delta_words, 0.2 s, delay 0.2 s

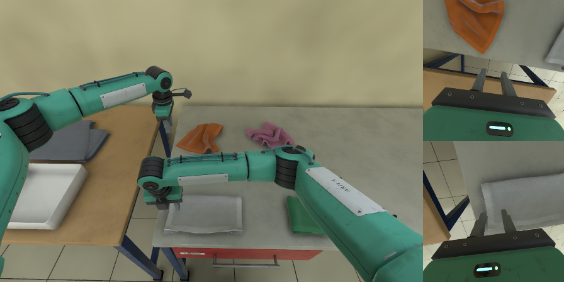R -140 632 289, 8 100 0, 100 -8 4, 36. L -173 515 580, 1 100 -1, -1 -1 -100, 34. Base. Head 0 46. Camera 1484, 0 72 69, 100 0 0

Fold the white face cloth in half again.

R left 4 down 4 cw 2 L right 1 away 6 tipaway 0 B500500500
